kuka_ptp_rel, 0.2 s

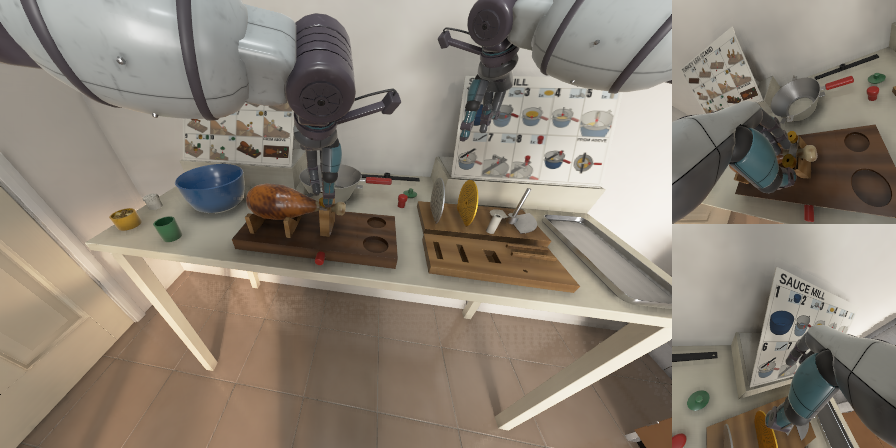R joints 147 45 -95 82 66 -99 81, 889 -368 242, -1 -1 -100, 64 -77 0, 59, tips 21 4 153, 21 112 155, 9 54 93. L joints 158 32 -107 117 77 -83 100, 704 26 157, 0 -2 -100, -96 -27 1, 34, tips 22 -30 154, 34 -85 154, 9 -86 155. Torso joints 279. Base. Head 0 36. Camera 265 0 393, 80 0 -59, 0 -100 0

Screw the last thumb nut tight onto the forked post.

R: PTP_REL {A1 -0.01, A2 0.13, A3 0.01, A4 0.20, A5 0.00, A6 -0.01, A7 0.08}
R: GRIP(58.6)
L: PTP_REL {A1 -2.72, A2 -5.39, A3 2.08, A4 -5.10, A5 5.14, A6 -13.67, A7 19.25}
